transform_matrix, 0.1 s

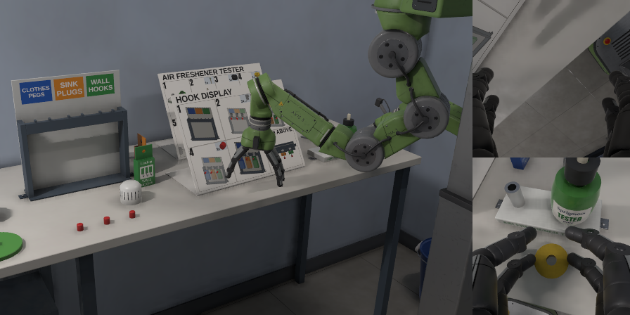R 441 -91 78, 70 21 -69, 29 -96 0, 31, tips 19 -24 147, 18 24 147, -18 27 147, -18 -27 147. L 350 397 76, 7 0 -100, -67 -74 -5, 126, tips 18 74 147, 18 -74 147, -18 -74 147, -18 74 147. Base. Camera -831 1150 691, 80 -47 -37, -49 -87 3
right matrix: 0.656 0.293 0.695 0.441 0.204 -0.956 0.211 -0.091 0.727 0.003 -0.687 0.078; gripper: 0.031; thumb: 0.019 -0.024 0.147; index: 0.018 0.024 0.147; middle: -0.018 0.027 0.147; ring: -0.018 -0.027 0.147
left matrix: 0.740 -0.669 0.070 0.350 -0.671 -0.742 0.002 0.397 0.050 -0.048 -0.998 0.076; gripper: 0.126; thumb: 0.018 0.074 0.147; index: 0.018 -0.074 0.147; middle: -0.018 -0.074 0.147; ring: -0.018 0.074 0.147
base: 0.000 0.000 0.000

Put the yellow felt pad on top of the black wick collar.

right matrix: 0.658 0.289 0.695 0.453 0.202 -0.957 0.208 -0.091 0.725 0.003 -0.688 0.118; gripper: 0.032; index: 0.018 0.023 0.147; middle: -0.018 0.013 0.143; ring: -0.018 -0.013 0.143
left matrix: 0.740 -0.669 0.069 0.350 -0.671 -0.742 0.002 0.397 0.050 -0.048 -0.998 0.076
